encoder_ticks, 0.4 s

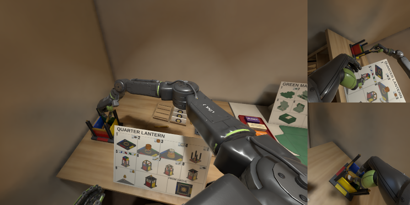R joints 82 17 -92 58 109 -47 -34, 606 -3 184, 0 7 -100, 42 91 6, 0, tips 16 35 125, 16 54 126, 6 45 62, -10 43 56, -22 42 51. L joints -49 11 -4 125 118 -21 -12, 273 100 151, 42 -90 8, -88 -39 26, 26, tips 15 -27 124, 21 -67 125, 4 -67 126, -12 -68 122, -27 -70 109. Torso joints 463. Base. Camera 97 -38 679, 67 -34 -66, -45 -89 0
2976,2246,1001,2713,3285,1517,1662,0,16,35,125,16,54,126,6,45,62,-10,43,56,-22,42,51,1495,2175,2002,3471,3391,1807,1912,26,15,-27,124,21,-67,125,4,-67,126,-12,-68,122,-27,-70,109,463,0,0,2048

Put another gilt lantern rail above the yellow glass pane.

2982,2249,989,2724,3271,1529,1709,0,17,55,118,20,35,117,6,45,62,-10,43,56,-22,42,50,1495,2175,2002,3471,3391,1807,1912,25,15,-27,124,21,-67,126,4,-67,126,-12,-67,122,-27,-70,109,463,0,0,2048
